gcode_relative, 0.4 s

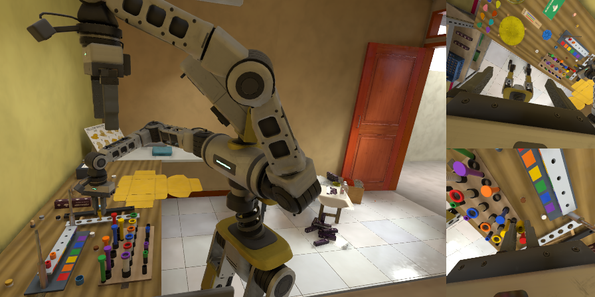R 405 -404 160, 0 1 -100, 79 -62 -1, 18. L 440 78 611, 0 0 -100, 0 -100 0, 110. Base. Camera 515 575 693, -55 -79 -27, -83 55 7

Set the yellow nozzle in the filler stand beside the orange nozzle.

T1 G91 G1 X94.1 Y10.1 Z-3.5 A0.0 B0.0 C0.0 S11.9
